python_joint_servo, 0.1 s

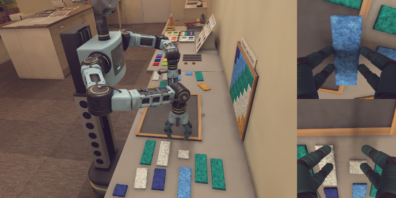R joints 91 67 -98 100 90 -83 33, 470 -339 62, -2 1 -100, 100 -1 -2, 51, tips 19 -34 131, 19 34 131, -19 34 131, -19 -33 131. L joints 72 36 -79 113 76 -95 -3, 409 87 61, 0 0 -100, -22 98 0, 43, tips 19 30 131, 19 -30 131, -19 -30 131, -19 30 131. Torso joints 640. Base. Camera 516 -1057 711, -19 82 -53, 98 18 -7
right.servo_j([1.582, 1.174, -1.717, 1.739, 1.569, -1.447, 0.577])
right.gripper.move(0.051)
right.move_thumb(0.019, -0.034, 0.131)
right.move_index(0.019, 0.034, 0.131)
right.move_middle(-0.019, 0.034, 0.131)
right.move_ring(-0.019, -0.033, 0.131)
left.servo_j([1.259, 0.625, -1.383, 1.964, 1.334, -1.664, -0.049])
left.gripper.move(0.043)
left.move_thumb(0.019, 0.030, 0.131)
left.move_index(0.019, -0.030, 0.131)
left.move_middle(-0.019, -0.030, 0.131)
left.move_ring(-0.019, 0.030, 0.131)
torso.move(0.640)
base.move(0.000, 0.000, 0.000)

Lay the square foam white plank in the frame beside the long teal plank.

right.servo_j([1.572, 1.171, -1.697, 1.565, 1.572, -1.446, 0.412])
right.move_index(0.019, 0.033, 0.131)
right.move_middle(-0.019, 0.033, 0.131)
left.servo_j([1.254, 0.579, -1.410, 1.963, 1.316, -1.653, -0.168])
left.gripper.move(0.029)
left.move_thumb(0.019, 0.026, 0.130)
left.move_index(0.019, -0.024, 0.130)
left.move_middle(-0.019, -0.024, 0.130)
left.move_ring(-0.019, 0.024, 0.130)
